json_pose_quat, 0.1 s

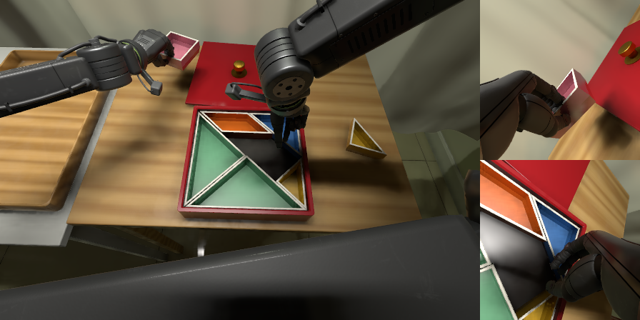R 366 -137 982, -41 3 -91, 78 -51 -37, 16, tips 12 25 104, 20 53 105, 5 53 105, -9 35 52, -18 33 48. L 634 97 1003, 50 -8 -86, -71 53 -46, 0, tips 13 -34 103, 19 -46 105, 5 -48 104, -9 -35 47, -18 -35 43. Base. Head -9 62. Camera 118 -9 1389, 46 -7 -88, -16 -99 0
{"right": {"position": [0.366, -0.137, 0.982], "rotation": [0.120, -0.849, -0.483, 0.176], "gripper": 0.016, "thumb": [0.012, 0.025, 0.104], "index": [0.020, 0.053, 0.105], "middle": [0.005, 0.053, 0.105], "ring": [-0.009, 0.035, 0.052], "little": [-0.018, 0.033, 0.048]}, "left": {"position": [0.634, 0.097, 1.003], "rotation": [0.210, -0.455, 0.850, -0.159], "gripper": 0.000, "thumb": [0.013, -0.034, 0.103], "index": [0.019, -0.046, 0.105], "middle": [0.005, -0.048, 0.104], "ring": [-0.009, -0.035, 0.047], "little": [-0.018, -0.035, 0.043]}, "base": [0.000, 0.000, 0.000], "head": [-0.157, 1.080]}

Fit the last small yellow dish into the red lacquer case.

{"right": {"position": [0.403, -0.177, 0.983], "rotation": [0.070, -0.762, -0.626, 0.154], "thumb": [0.013, 0.025, 0.104], "ring": [-0.009, 0.034, 0.054]}, "left": {"position": [0.594, 0.065, 1.003], "rotation": [0.185, -0.309, 0.908, -0.217], "thumb": [0.015, -0.045, 0.099], "index": [0.018, -0.039, 0.102], "middle": [0.005, -0.040, 0.101], "ring": [-0.009, -0.036, 0.047], "little": [-0.018, -0.034, 0.043]}, "head": [-0.160, 1.080]}
